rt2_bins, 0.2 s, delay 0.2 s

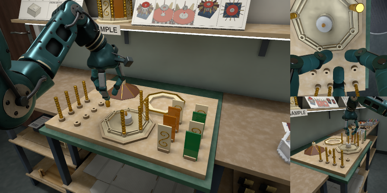R 370 -116 962, 0 -1 -100, -49 87 -1, 23, tips 0 -20 152, 17 10 152, -17 10 152. Base. Camera -156 -240 1242, 87 1 -49, 0 -100 -1

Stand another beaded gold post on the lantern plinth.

0 156 149 127 128 128 128 215 128 128 128 128 128 128 128 128 128 128 128 128
